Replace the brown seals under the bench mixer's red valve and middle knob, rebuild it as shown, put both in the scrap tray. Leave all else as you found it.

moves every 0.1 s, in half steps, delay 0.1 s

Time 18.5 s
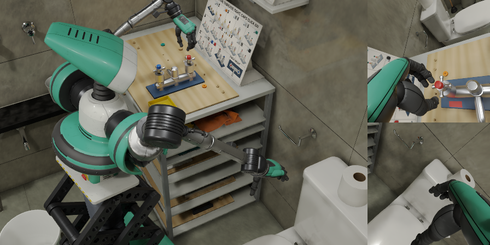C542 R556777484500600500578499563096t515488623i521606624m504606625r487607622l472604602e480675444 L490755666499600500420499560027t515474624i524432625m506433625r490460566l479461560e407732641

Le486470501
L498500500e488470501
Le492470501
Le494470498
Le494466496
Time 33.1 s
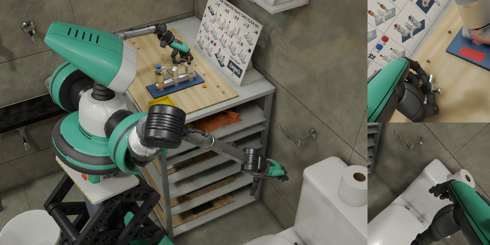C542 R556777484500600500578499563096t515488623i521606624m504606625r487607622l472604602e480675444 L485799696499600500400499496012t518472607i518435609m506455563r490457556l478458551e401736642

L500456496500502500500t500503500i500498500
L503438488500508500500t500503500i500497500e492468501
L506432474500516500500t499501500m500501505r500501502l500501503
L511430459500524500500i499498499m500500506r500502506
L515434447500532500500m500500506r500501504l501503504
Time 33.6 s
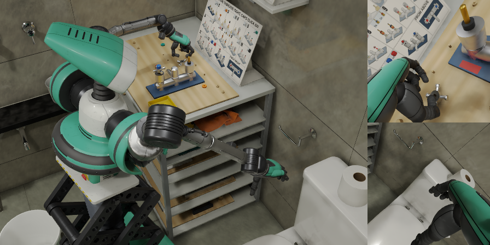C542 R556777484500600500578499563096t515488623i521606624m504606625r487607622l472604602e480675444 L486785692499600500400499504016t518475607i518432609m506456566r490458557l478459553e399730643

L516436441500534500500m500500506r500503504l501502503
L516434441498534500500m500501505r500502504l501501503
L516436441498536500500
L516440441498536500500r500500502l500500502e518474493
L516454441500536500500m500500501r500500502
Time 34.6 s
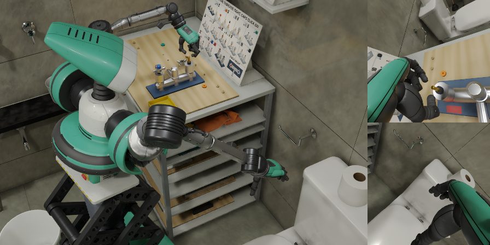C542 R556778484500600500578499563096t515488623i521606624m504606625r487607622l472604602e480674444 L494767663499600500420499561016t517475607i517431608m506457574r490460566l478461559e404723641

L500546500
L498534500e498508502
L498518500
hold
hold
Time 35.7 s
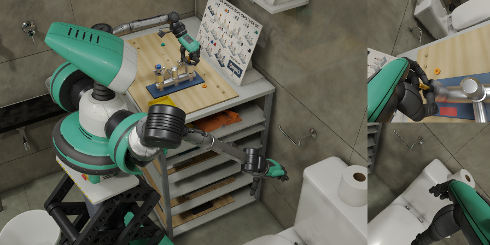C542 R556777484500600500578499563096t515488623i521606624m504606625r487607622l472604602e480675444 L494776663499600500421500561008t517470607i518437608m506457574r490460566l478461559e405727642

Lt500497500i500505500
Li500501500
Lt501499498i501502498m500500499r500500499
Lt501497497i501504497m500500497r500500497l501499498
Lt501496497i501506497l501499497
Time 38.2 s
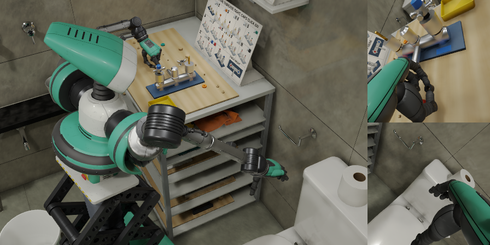C542 R556777484500600500578499563096t515488623i521606624m504606625r487607622l472604602e480675444 L448793680499600500421500561005t518467606i519440608m506455563r490457556l478458551e372733642

L498536500e506502502
L500518500
hold
L500500500
hold
Lt500498499i500505497
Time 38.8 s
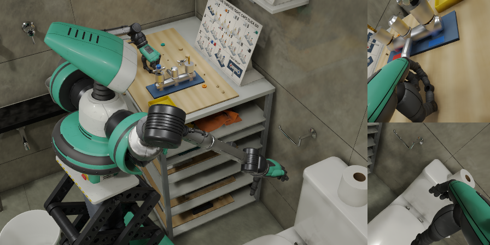C542 R556777484500600500578499563096t515488623i521606624m504606625r487607622l472604602e480675444 L447800681499600500421500561005t518467606i519440608m506455563r490457556l478458551e373734642

Lt500499500i500502499
Lt500501500i500499500
hold
L500496500t500502500i500498500
L500482500t500503500i500497500
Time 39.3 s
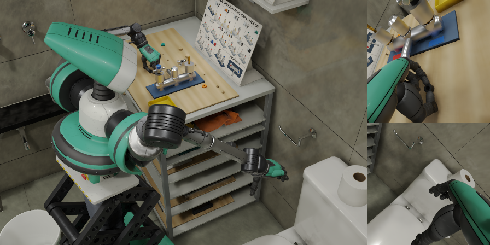C542 R556777484500600500578499563096t515488623i521606624m504606625r487607622l472604602e480675444 L447800681499600500421499561007t518468606i518439608m506455563r490457556l478458551e373734642

L502464498t500503500
L506450496t500501500i500497500m500501503r500501502l500501502
L512442493i500499500m500500506r500501504l500501503
L523440490m500500506r500503505l501502506
L535442488m500500506r500501506l501501504
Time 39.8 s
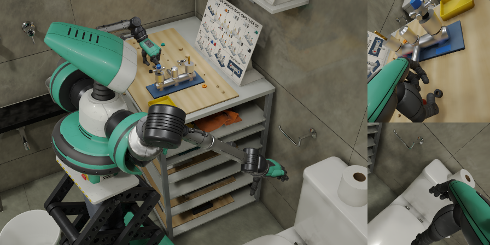C542 R556777484500600500578499563096t515488623i521606624m504606625r487607622l472604602e480675444 L448790680499600500421499561011t518471607i518435608m506456566r490458558l478459553e372732642

L533454488m500501505l500500503
L523468490m500501504r500499503l500500502
L510484495r500500502
Lr500500502
Ll501500501
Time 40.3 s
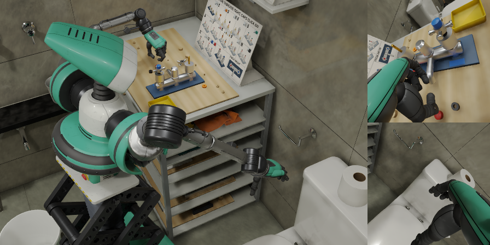C542 R556778484500600500578499563096t515488623i521606624m504606625r487607622l472604602e480675444 L455779677499600500421499561010t518471607i518435608m506456574r490459565l478460558e375729642

Lr500500501
Li499500500
Lt500502504i499496505m500500504
Lt500513514i500483515m499495523
Lt502529517i502470516m498472544
Lt499535511i505467508m498448543l500501501
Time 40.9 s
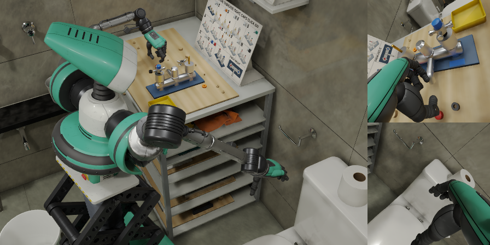C542 R556777484500600500578499563096t515488623i521606624m504606625r487607622l472604602e480675444 L455779677499600500421499561026t518480617i517422621m506455591r490460566l479460559e375729642

Lt498526502i506481501m501446524
Lt497513498i504491498m503466505
Li502497499m502485499
hold
Lm500498500
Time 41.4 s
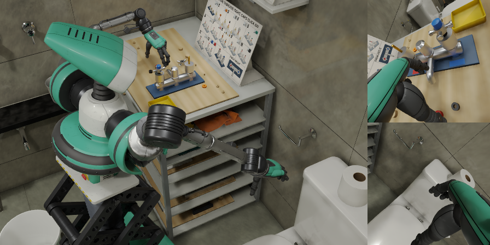C542 R556777484500600500578499563096t515488623i521606624m504606625r487607622l472604602e480675444 L455779677499600500421499561096t516512623i523394624m506395625r490460566l479461560e375729642

L504496498t499492501i500507501m500504500
L521480491t499486501i500513501m500510500
L543460483t500484501i500514501m500513500e522480501
L561444476t500486500i500512500m500513500
L568436472t500487500i500512500m500513500
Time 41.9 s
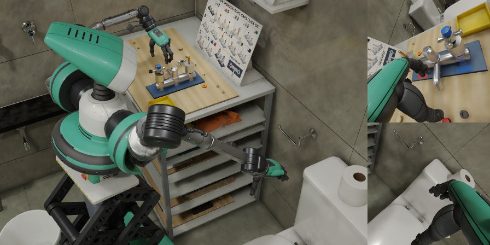C542 R556777484500600500578499563096t515488623i521606624m504606625r487607622l472604602e480675444 L461773675499600500421500561075t515497624i523409625m506406625r490460566l479461560e378727643

L572434469t500493500i500510500m500512500
L574436469t500495500i500505500m500505500
L580454469i500503500m500505500
L586478466t500496500m500501500r500500499l500500499e570480492
L580508467t500499500m500502500r500501500l500499500
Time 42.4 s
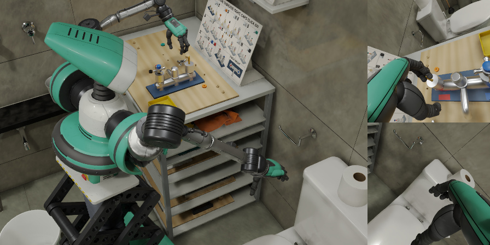C542 R556777484500600500578499563096t515488623i521606624m504606625r487607622l472604602e479675444 L483758667499600500421500561051t515486624i523420625m506419625r490460566l479461560e394721643

L566530474r500501500
L537558486r500500501
L512574495r500499500
L498570500l500501500
L496552500
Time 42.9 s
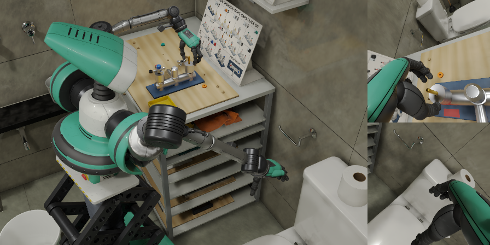C542 R556778484500600500578500563096t515488623i521606624m504606625r487607622l472604602e480675444 L494771662499600500421499561050t515485624i523421625m506420625r490460566l478460560e405724641

L498526500
L500508500
hold
hold
Lt500498500i500503500m500502500
Lt500495500i500505500m500505500
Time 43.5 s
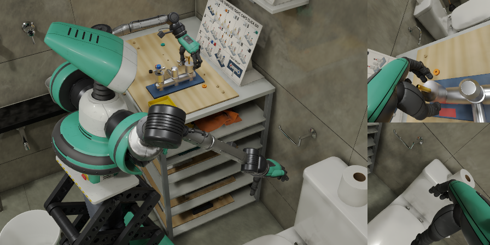C542 R556777484500600500578499563096t515488623i521606624m504606625r487607622l472604602e480674444 L494777662499600500421499561050t515485624i523421625m506420625r490460566l478461560e404728642

Li500505500
Lt500496500i500505500m500505500
Lt500501500i500505500m500504500
L500500500i500505500m500505500
Li500501500m500504500
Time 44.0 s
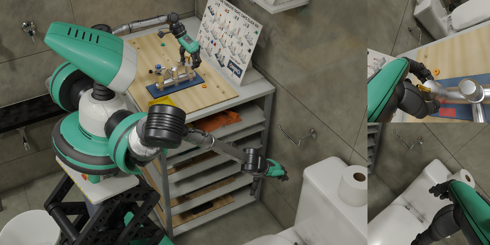C542 R556777484500600500578499563096t515488623i521606624m504606625r487607622l472604602e480674444 L494777662499600500421499561039t515482624i523428626m506427625r490460566l478461560e404728642

Lm500504500
Lm500505500
Lt500496500i500502500m500501500
Lt500491499i500505499m500502499r500500498l501499498
Lr500500497
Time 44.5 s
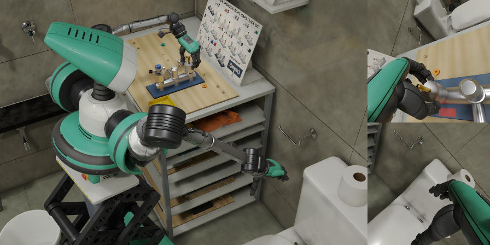C542 R556777484500600500578499563096t515488623i521606624m504606625r487607622l472604602e480674444 L494777662499600500421500561038t515483624i523430626m506431626r490460566l478461560e404728642

Lt501490499i500505499m500504499r500500497l501499497
Lt501489498i499505499m500505498r500500497
Lt501488498i499506499r500500497l500500498
Lt501487498i499507499m500506498r500500497l500500498
Lr500500497l500500498
Ll500499498
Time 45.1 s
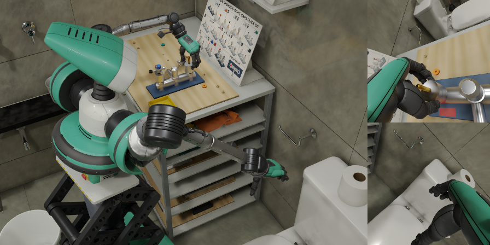C542 R556777484500600500578499563096t515488623i521606624m504606625r487607622l472604602e480674444 L494777662499600500421499561035t515481624i524431626m506431625r490460561l479460555e404728642

Lr500499497l500499498
hold
L498498500l500499498
L498488500t502487498r500499499
L500476500e500484498
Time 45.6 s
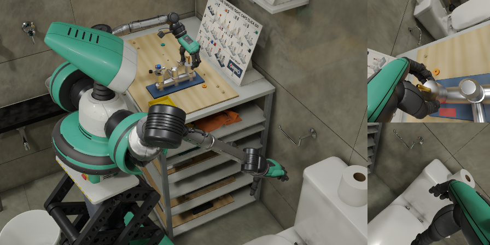C542 R556777484500600500578499563096t515488623i521606624m504606625r487607622l472604602e480674444 L494777662499600500421499561035t515481624i524431626m506431625r490459557l478459552e404728642

L500460500
L500448498i499508498r499499499
L500444498
L500444500m500507498
L500442500t501485497i499509498
